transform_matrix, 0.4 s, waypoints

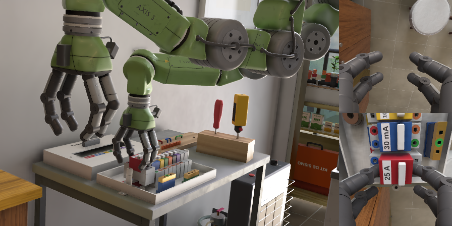R 424 230 925, 0 0 -100, -100 0 0, 39, tips 19 -27 147, 18 29 148, -18 37 147, -18 -37 146. L 207 644 1125, 0 0 -100, -99 -11 0, 39, tips 18 28 146, 18 -27 146, -18 -27 146, -18 28 147. Base. Camera -324 1145 1313, 57 -80 -21, -80 -59 8
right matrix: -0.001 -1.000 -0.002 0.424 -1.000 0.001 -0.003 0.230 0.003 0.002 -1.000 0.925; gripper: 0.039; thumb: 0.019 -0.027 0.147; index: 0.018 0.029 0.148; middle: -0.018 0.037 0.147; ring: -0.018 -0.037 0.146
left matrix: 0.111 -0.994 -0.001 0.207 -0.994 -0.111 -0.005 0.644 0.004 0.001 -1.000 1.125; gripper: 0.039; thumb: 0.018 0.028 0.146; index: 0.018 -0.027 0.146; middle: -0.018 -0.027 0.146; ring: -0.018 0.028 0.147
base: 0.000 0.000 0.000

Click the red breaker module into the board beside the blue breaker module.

right matrix: -0.002 -1.000 0.000 0.424 -1.000 0.002 -0.001 0.230 0.001 0.000 -1.000 0.923; gripper: 0.024; thumb: 0.019 -0.012 0.143; index: 0.018 0.010 0.142; middle: -0.018 0.036 0.147
left matrix: 0.111 -0.994 -0.001 0.207 -0.994 -0.111 -0.005 0.644 0.004 0.002 -1.000 1.125; gripper: 0.038
